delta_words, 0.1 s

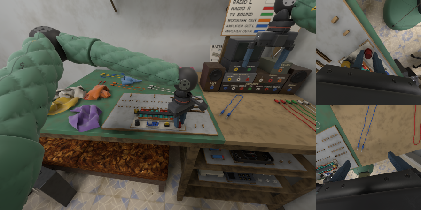R 435 145 500, 0 100 0, 98 0 -21, 110. L 96 371 387, 0 100 0, -81 0 -59, 26. Base. Camera 1232, 0 57 82, 100 0 0

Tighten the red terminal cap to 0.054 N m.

R right 0 L right 1 away 1 ccw 28 B500500500
